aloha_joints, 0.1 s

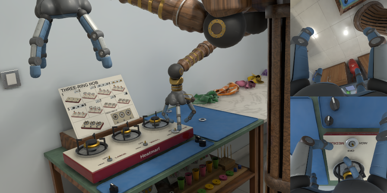R joints 58 80 -119 128 63 -75 51, 479 -217 110, 0 0 -100, 91 43 0, 53, tips 0 -36 167, 146 0 158, 0 37 167, -145 0 158. L joints -6 113 72 115 -118 -96 -25, 359 625 580, 0 0 -100, 0 -100 0, 195, tips 0 110 179, 110 0 179, 0 -110 179, -110 0 179. Torso joints 444. Base. Camera -171 1145 661, 51 -82 -25, -86 -51 -10
[-0.102, 1.965, 1.251, 2.016, -2.061, -1.671, -0.433, 1.00, 0.000, 0.110, 0.179, 0.110, 0.000, 0.179, 0.000, -0.110, 0.179, -0.110, 0.000, 0.179, 1.005, 1.391, -2.072, 2.228, 1.101, -1.303, 0.896, 0.27, 0.000, -0.036, 0.167, 0.146, 0.000, 0.158, 0.000, 0.037, 0.167, -0.145, 0.000, 0.158, 0.444, 0.000, 0.000, 0.000]

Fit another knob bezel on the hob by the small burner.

[-0.102, 1.964, 1.252, 2.016, -2.060, -1.670, -0.433, 1.00, 0.000, 0.110, 0.179, 0.110, 0.000, 0.179, 0.000, -0.110, 0.179, -0.110, 0.000, 0.179, 1.108, 1.443, -2.096, 2.233, 1.125, -1.254, 0.795, 0.27, 0.000, -0.036, 0.167, 0.146, 0.000, 0.158, 0.000, 0.037, 0.167, -0.146, 0.000, 0.158, 0.444, 0.000, 0.000, 0.000]
